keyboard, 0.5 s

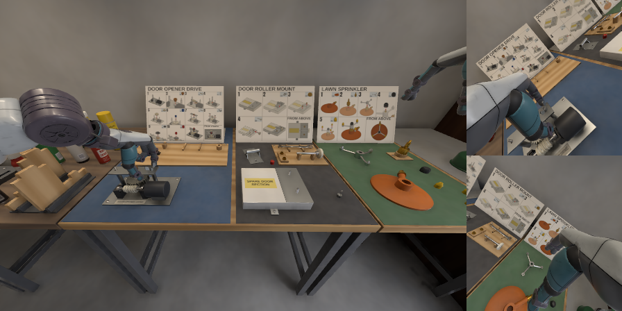R 587 125 466, 0 100 0, -8 0 100, 119, tips 21 -14 152, 30 130 154, 6 130 155. L -286 326 400, 0 100 4, -23 4 -97, 30, tips 21 -24 153, 22 -94 154, 9 -54 93. Base. Head -5 34. Camera 430, 0 57 82, 100 0 0

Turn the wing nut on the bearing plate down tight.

L> d5 s30 index 0 1 1
